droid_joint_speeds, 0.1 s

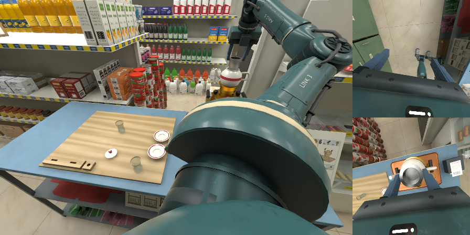R joints 63 120 -46 67 -94 95 23, 122 -787 1222, 11 -33 -94, -95 -31 0, 58. L joints -34 126 35 94 119 -84 24, 452 369 1133, 0 0 -100, 0 -100 0, 110. Torso joints 441. Base. Head -63 38. Camera 69 -77 1381, 36 -70 -62, -89 -46 0

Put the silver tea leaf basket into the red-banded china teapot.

[0.06, 0.03, -0.09, 0.09, 0.01, -0.04, 0.06, 0.53, 0.00, 0.00, 0.00, 0.00, 0.00, 0.00, 0.00, 0.00, 0.000, 0.000, 0.000, 0.00, 0.00, 0.00]
